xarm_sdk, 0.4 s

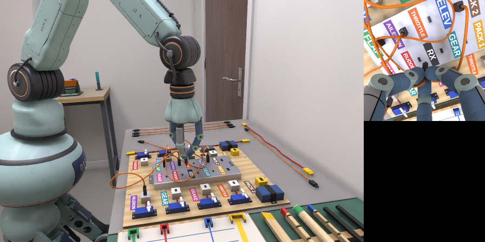R 397 -267 94, 1 1 -100, 59 -81 0, 2, tips 0 -8 147, 9 5 147, -7 4 147. Base. Camera 302 -831 367, 15 94 -31, 98 -17 -4
arm.set_servo_cartesian([396.5, -267.5, 93.7, -179.9, -0.8, 36.2])
arm.set_gripper_position(11)
arm.move_thumb(0.0, -8.4, 146.7)
arm.move_index(8.6, 4.9, 147.3)
arm.move_middle(-7.2, 4.3, 146.8)
base.move(0.0, 0.0, 0.0)

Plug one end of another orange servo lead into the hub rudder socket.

arm.set_servo_cartesian([392.0, -273.3, 76.6, -180.1, 0.0, 35.7])
arm.set_gripper_position(0)
arm.move_thumb(0.0, -7.9, 146.5)
arm.move_index(6.9, 3.9, 146.5)
arm.move_middle(-6.6, 4.0, 146.4)
base.move(0.1, 0.0, 0.0)
